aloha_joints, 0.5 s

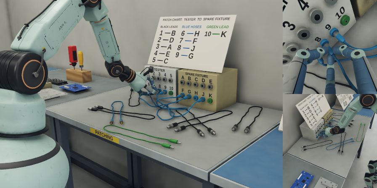R joints -17 40 106 45 -34 137, 641 109 52, 80 -14 -58, -60 -21 -77, 8, tips 0 -11 145, 11 8 144, -8 7 143. Torso joints 272. Base. Camera -370 -846 415, 67 69 -26, 71 -70 -4
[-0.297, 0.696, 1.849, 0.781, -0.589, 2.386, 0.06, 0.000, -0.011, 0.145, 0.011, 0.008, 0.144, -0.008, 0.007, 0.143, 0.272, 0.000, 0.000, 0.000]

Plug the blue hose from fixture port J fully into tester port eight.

[-0.293, 0.713, 1.813, 0.801, -0.574, 2.362, 0.00, 0.000, -0.007, 0.143, -0.008, -0.004, 0.131, 0.010, -0.004, 0.130, 0.272, 0.000, 0.000, 0.000]
